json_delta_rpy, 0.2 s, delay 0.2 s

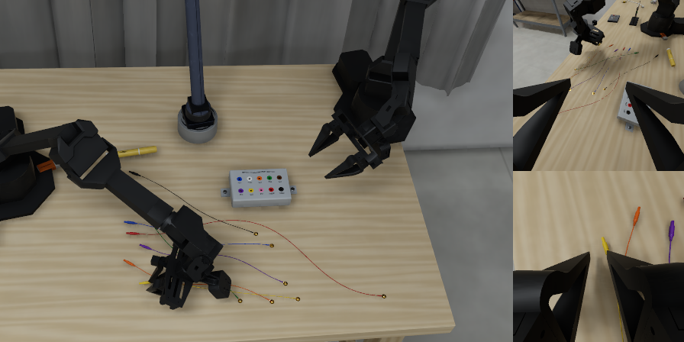R 421 -207 30, -23 -51 -83, -91 42 -1, 20. L 327 179 217, 18 -84 -52, -98 -15 -9, 66. Camera 1126 -338 1402, -55 25 -80, 30 95 9

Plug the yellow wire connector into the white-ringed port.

{"right": {"position": {"x": 3.2, "y": 1.2, "z": 0.4}, "rotation": {"roll": 0.8, "pitch": -0.8, "yaw": 0.1}}}
